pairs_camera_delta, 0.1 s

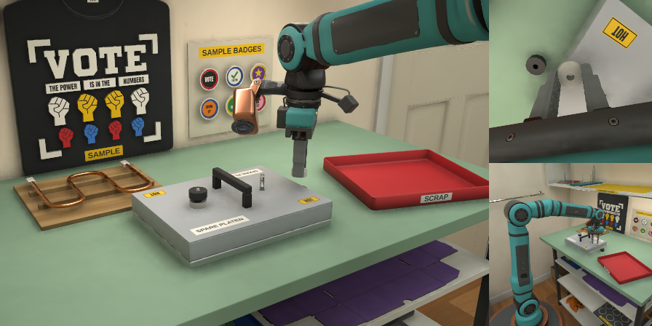R 104 8 1014, -2 94 33, -21 32 -92, 27. Camera 432, 2 -94 -34

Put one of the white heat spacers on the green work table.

position x=+35 y=+14 z=+18 rotation rx=-0.3 ry=+11.8 rz=+4.2 grip=-27
